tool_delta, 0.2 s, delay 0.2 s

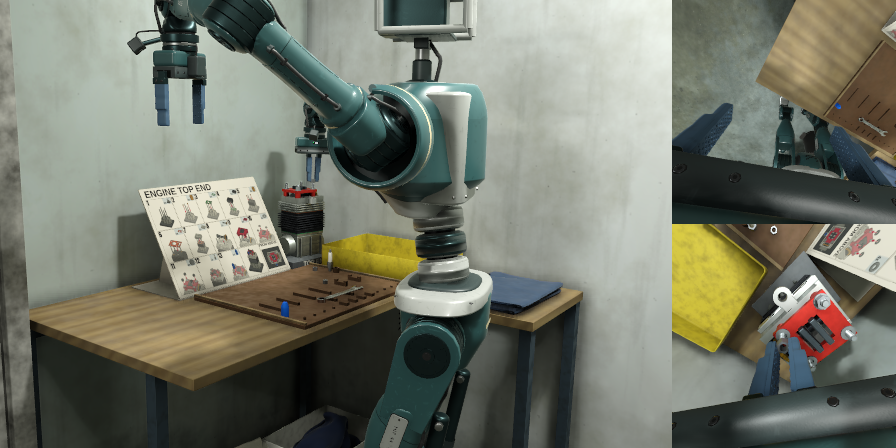R -67 248 2169, -3 100 -1, -97 -3 -23, 12. L -288 47 1349, 0 100 0, 34 0 94, 110. Base. Camera 1330, 0 18 98, 100 -2 0

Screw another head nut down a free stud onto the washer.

R500500510500500500488 L500500500 B500500500
